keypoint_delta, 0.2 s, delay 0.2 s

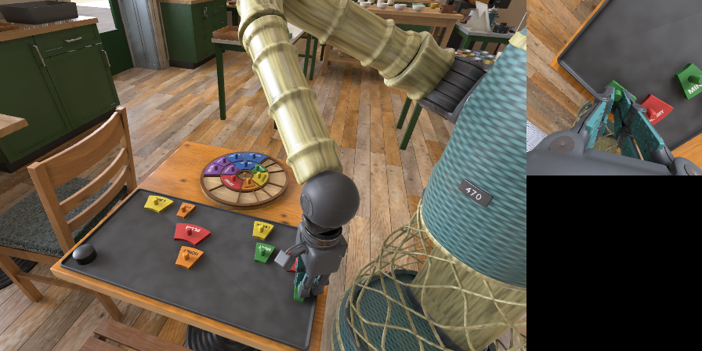R 108 509 310, 0 100 0, -22 0 98, 12. Base. Camera 1299, 2 61 80, 100 -3 0

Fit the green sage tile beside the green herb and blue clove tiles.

R496459530496500510503500487 B500500500
